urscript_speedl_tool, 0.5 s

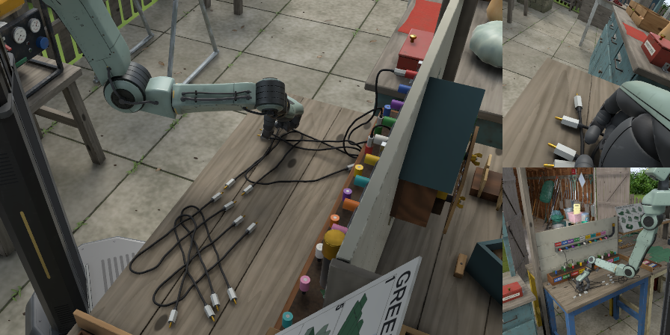R 68 958 1197, -16 98 14, 60 -1 80, 8, tips 23 35 128, 24 73 130, 8 53 89, -13 48 80. Base. Camera 980, 0 68 74, 100 0 0

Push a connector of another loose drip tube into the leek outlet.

speedl(in_tool([-0.004, 0.000, 0.016, 0.00, 0.00, 0.00]), a=5)
rq_move(243)
set_thumb([-0.001, 0.005, 0.001])
set_index([0.001, 0.001, 0.000])
set_middle([0.000, -0.003, 0.000])
set_ring([0.000, 0.000, 0.000])
set_base([0.000, 0.000, 0.000])
